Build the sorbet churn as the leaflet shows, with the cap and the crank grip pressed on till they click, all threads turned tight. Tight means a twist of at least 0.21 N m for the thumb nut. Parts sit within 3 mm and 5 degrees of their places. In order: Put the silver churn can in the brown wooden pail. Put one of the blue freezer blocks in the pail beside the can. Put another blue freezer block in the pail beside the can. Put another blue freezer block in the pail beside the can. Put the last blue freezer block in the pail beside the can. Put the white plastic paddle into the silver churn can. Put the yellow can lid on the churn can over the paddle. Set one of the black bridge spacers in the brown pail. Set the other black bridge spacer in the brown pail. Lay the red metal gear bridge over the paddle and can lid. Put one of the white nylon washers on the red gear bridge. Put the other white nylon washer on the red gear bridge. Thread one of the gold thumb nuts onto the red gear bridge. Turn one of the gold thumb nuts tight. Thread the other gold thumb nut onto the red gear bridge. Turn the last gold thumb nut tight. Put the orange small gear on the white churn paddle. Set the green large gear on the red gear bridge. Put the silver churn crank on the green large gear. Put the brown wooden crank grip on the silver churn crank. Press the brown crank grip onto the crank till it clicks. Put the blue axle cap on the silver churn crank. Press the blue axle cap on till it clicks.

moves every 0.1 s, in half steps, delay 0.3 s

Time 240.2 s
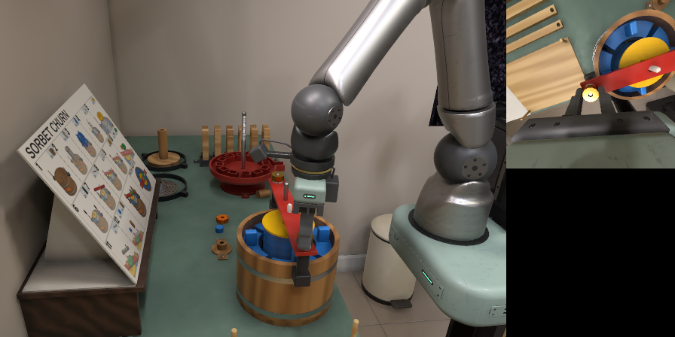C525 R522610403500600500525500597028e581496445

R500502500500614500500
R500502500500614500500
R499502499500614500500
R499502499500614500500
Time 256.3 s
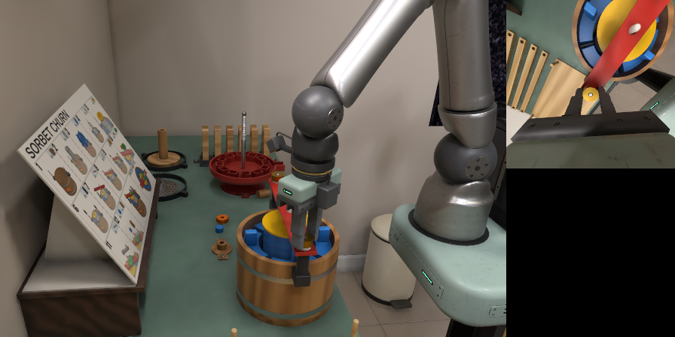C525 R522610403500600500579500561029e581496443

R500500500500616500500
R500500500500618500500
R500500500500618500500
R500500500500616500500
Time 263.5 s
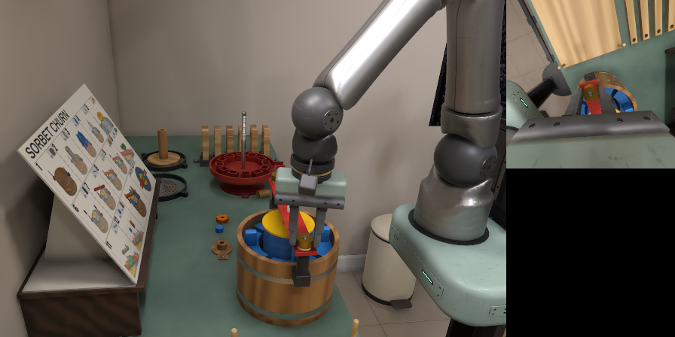C525 R523611403500600500403500522029e585496435

hold
hold
R500500500500500500519
hold
hold
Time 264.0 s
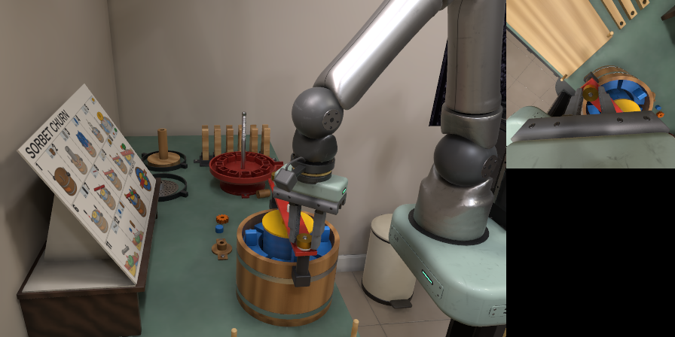C525 R522611403500600500413500549029e586496435

hold
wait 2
R500500500500482500490
R500500500500468500460
R500500500500478500462
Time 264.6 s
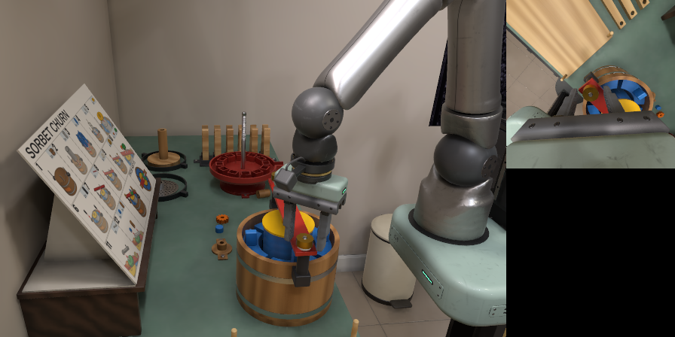C525 R522611403500600500413500549048e586496435

R500500500500492500500
hold
R500500500500502500500
R500500500500514500500
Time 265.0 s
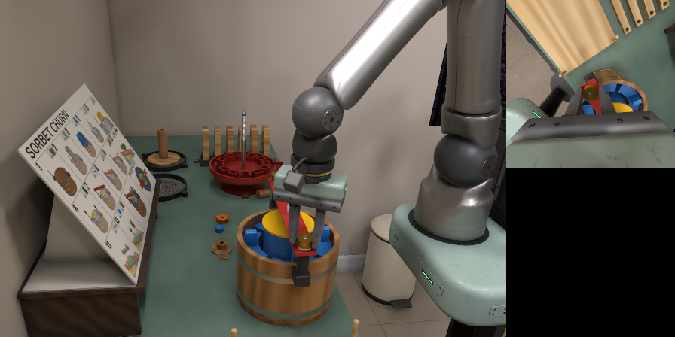C525 R523611403500600500406500535029e585496435

R500500500500528500500
R500500500500522500500
R500500500500510500500
hold
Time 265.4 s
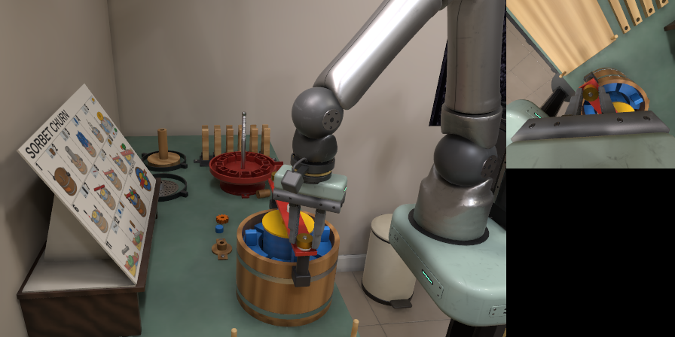C525 R523611403500600500409500541029e586496435

hold
R500500500500546500500
R500500500500584500500
R500500500500560500500
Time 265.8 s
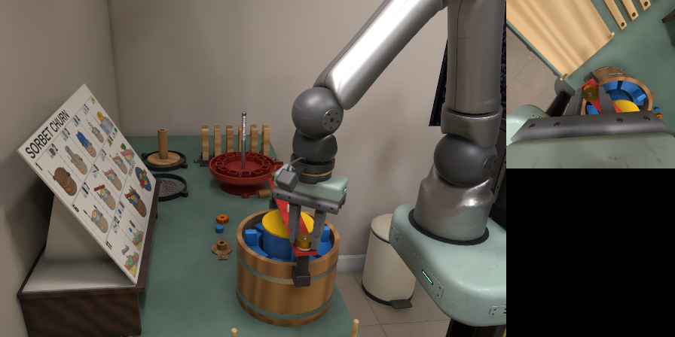C525 R522611402500600500412500547029e586496435

R500500500500522500500
hold
hold
R500500500500502500519
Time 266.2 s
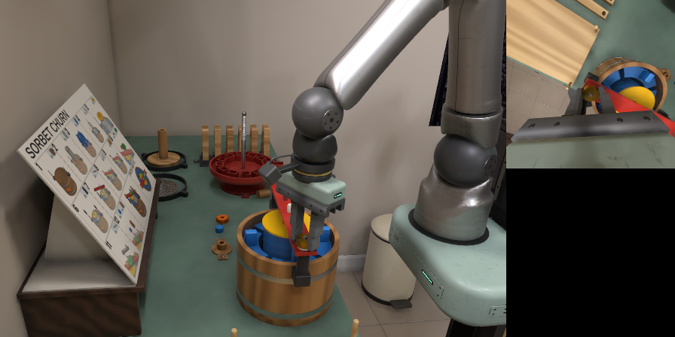C525 R523611403500600500436500577029e586496434

hold
hold
hold
hold
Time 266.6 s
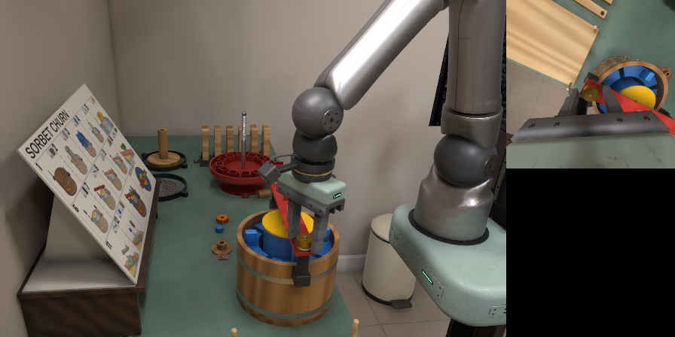C525 R522611403500600500437500578048e586496434

hold
R500478500
R497456506
R490448530
R478456557
R468478581
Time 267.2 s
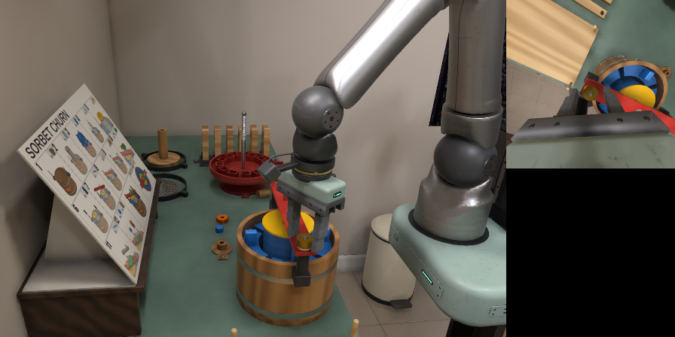C525 R522609402500600500438500578048e587495435

R461500594
R458514599
R461518599
R462520598
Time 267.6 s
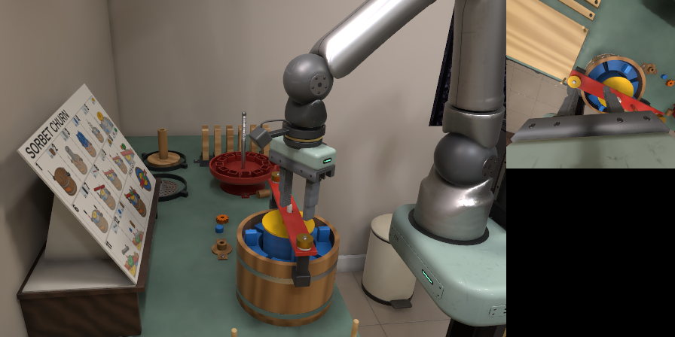C525 R518600414500600500438500578048e591494440

R461524599
R460526598
R461526596
R461526596
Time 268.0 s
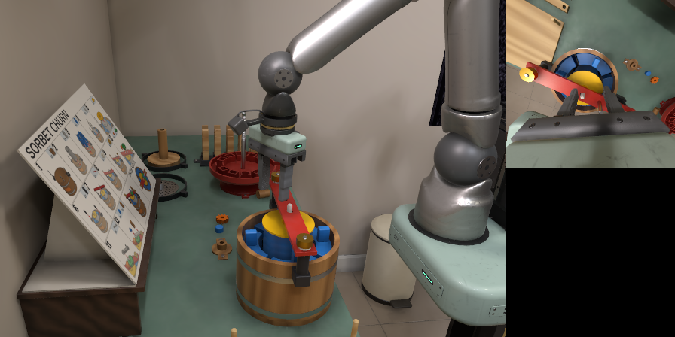C525 R509604436500600500438500578048e585495442

R462526598501502501500
R461528596
R461532594
R461538594
